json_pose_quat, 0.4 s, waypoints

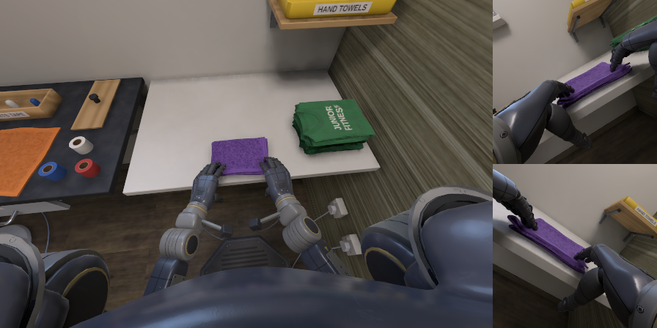R 353 -99 798, 53 12 -84, 84 4 54, 96, tips 15 -12 123, 21 97 127, 4 107 125, -13 107 121, -28 104 103. L 349 51 797, 49 -30 -82, -83 12 -54, 96, tips 15 12 123, 21 -106 124, 3 -107 126, -13 -107 122, -28 -104 102. Base. Head -6 60. Camera 96 -8 1355, 50 -5 -87, -11 -99 0
{"right": {"position": [0.353, -0.099, 0.798], "rotation": [0.161, 0.652, 0.702, 0.237], "gripper": 0.096, "thumb": [0.015, -0.012, 0.123], "index": [0.021, 0.097, 0.127], "middle": [0.004, 0.107, 0.125], "ring": [-0.013, 0.107, 0.121], "little": [-0.028, 0.104, 0.103]}, "left": {"position": [0.349, 0.051, 0.797], "rotation": [0.099, -0.599, 0.742, -0.284], "gripper": 0.096, "thumb": [0.015, 0.012, 0.123], "index": [0.021, -0.106, 0.124], "middle": [0.003, -0.107, 0.126], "ring": [-0.013, -0.107, 0.122], "little": [-0.028, -0.104, 0.102]}, "base": [0.000, 0.000, 0.000], "head": [-0.106, 1.048]}

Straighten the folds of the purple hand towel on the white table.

{"right": {"position": [0.334, -0.097, 0.789], "rotation": [0.191, 0.642, 0.692, 0.268], "index": [0.021, 0.094, 0.127], "middle": [0.004, 0.107, 0.126], "ring": [-0.013, 0.106, 0.121], "little": [-0.028, 0.104, 0.102]}, "left": {"position": [0.332, 0.050, 0.791], "rotation": [0.134, -0.587, 0.732, -0.318], "middle": [0.003, -0.105, 0.126], "ring": [-0.013, -0.107, 0.121], "little": [-0.028, -0.104, 0.103]}}
